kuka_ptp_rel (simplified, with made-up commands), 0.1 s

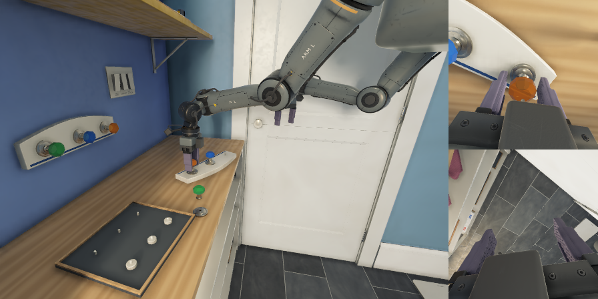R joints 21 -4 -10 82 1 -104 10, 543 -155 158, 0 0 -100, 0 -100 0, 94. L joints 35 -5 27 52 68 -70 131, 527 380 52, 0 0 -100, -62 78 0, 50. Torso joints 622. Base. Camera -170 708 405, 77 -53 -35, -56 -83 2

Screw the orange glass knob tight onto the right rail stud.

R: PTP_REL {A1 -0.05, A2 0.01, A3 0.00, A4 0.05, A5 0.00, A6 -0.02, A7 0.00}
L: PTP_REL {A1 -0.06, A2 -0.08, A3 0.11, A4 0.15, A5 0.10, A6 0.04, A7 0.13}
L: GRIP(26.8)
